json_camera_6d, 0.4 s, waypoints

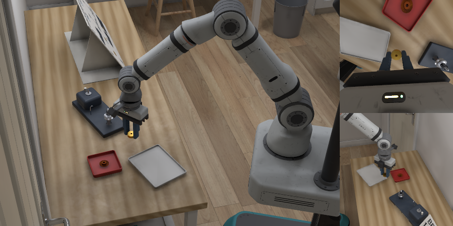R -131 67 1929, -2 78 63, -84 -35 41, 27. Camera 1356, 1 -78 -63
{"arm": {"position": [-0.131, 0.067, 1.929], "rotation": [-0.538, 0.523, -0.661, -0.843, -0.350, 0.408], "gripper": 0.027}}

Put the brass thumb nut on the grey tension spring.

{"arm": {"position": [-0.161, 0.020, 1.955], "rotation": [0.146, 0.622, -0.770, -0.989, 0.077, -0.126], "gripper": 0.017}}
